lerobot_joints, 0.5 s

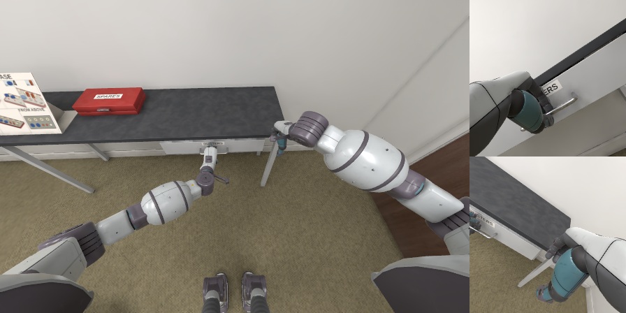R joints 45 52 -44 126 27 -80 55, 598 -209 907, 0 0 -100, 100 1 0, 68, tips 21 14 153, 30 102 155, 6 102 154. L joints 40 34 -66 94 -50 -54 100, 700 99 710, 65 0 -76, -76 -1 -65, 6, tips 21 -46 153, 29 -72 154, 6 -73 154. Torso joints 516. Base. Head -2 56. Camera 160 -2 1477, 56 -2 -83, -4 -100 0
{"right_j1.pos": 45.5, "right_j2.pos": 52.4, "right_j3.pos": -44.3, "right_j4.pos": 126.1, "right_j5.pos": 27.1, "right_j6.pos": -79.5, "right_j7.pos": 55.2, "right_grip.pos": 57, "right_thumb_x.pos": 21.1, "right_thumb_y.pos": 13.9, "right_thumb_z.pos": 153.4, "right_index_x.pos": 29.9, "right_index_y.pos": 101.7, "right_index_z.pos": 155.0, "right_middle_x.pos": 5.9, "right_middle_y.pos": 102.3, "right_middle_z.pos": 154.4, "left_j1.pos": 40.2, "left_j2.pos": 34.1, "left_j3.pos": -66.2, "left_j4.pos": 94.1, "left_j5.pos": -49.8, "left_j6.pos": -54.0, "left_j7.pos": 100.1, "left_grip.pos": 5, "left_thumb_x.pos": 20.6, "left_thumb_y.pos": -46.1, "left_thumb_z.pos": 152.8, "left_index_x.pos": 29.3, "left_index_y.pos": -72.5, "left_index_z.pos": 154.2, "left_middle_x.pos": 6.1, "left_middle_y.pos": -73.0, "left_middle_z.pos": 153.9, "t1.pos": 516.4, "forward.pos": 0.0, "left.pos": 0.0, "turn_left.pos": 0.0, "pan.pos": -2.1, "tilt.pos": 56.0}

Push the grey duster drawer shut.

{"right_j1.pos": 45.5, "right_j2.pos": 52.4, "right_j3.pos": -44.2, "right_j4.pos": 126.0, "right_j5.pos": 27.2, "right_j6.pos": -79.4, "right_j7.pos": 55.1, "right_grip.pos": 57, "right_thumb_x.pos": 20.9, "right_thumb_y.pos": 13.7, "right_thumb_z.pos": 153.6, "right_index_x.pos": 29.8, "right_index_y.pos": 101.9, "right_index_z.pos": 155.0, "right_middle_x.pos": 6.0, "right_middle_y.pos": 101.9, "right_middle_z.pos": 154.5, "left_j1.pos": 40.6, "left_j2.pos": 33.6, "left_j3.pos": -66.0, "left_j4.pos": 93.2, "left_j5.pos": -49.7, "left_j6.pos": -53.3, "left_j7.pos": 100.0, "left_grip.pos": 0, "left_thumb_x.pos": 23.4, "left_thumb_y.pos": -67.3, "left_thumb_z.pos": 145.0, "left_index_x.pos": 29.1, "left_index_y.pos": -58.2, "left_index_z.pos": 149.1, "left_middle_x.pos": 5.8, "left_middle_y.pos": -66.4, "left_middle_z.pos": 151.3, "t1.pos": 516.4, "forward.pos": 0.1, "left.pos": 0.1, "turn_left.pos": 0.0, "pan.pos": -2.1, "tilt.pos": 56.0}
